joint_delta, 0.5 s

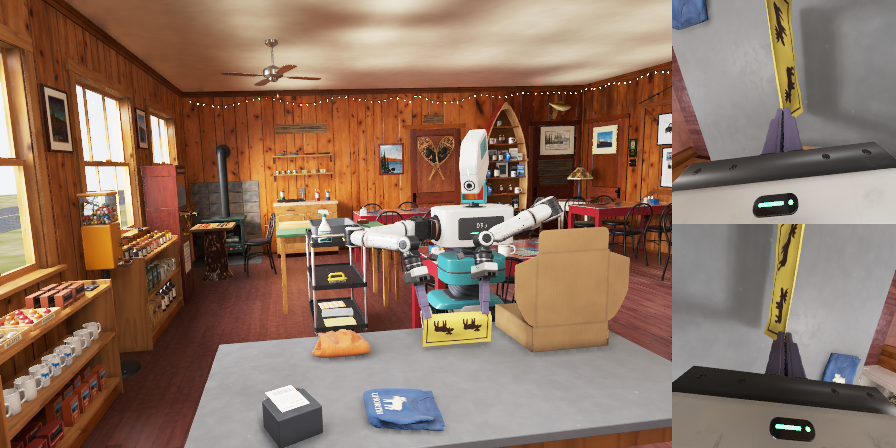R joints 85 79 -85 114 -95 70 -56, 471 -352 139, 34 14 -93, 94 1 34, 2. L joints 109 -8 -111 84 -89 62 2, 471 -139 139, 34 -13 -93, -94 0 -34, 2. Torso joints 357. Base. Camera 1912 -830 672, -98 12 -13, 12 99 -4

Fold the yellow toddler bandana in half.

R467516497520402374527503 L520480451517383463586498 B500500500
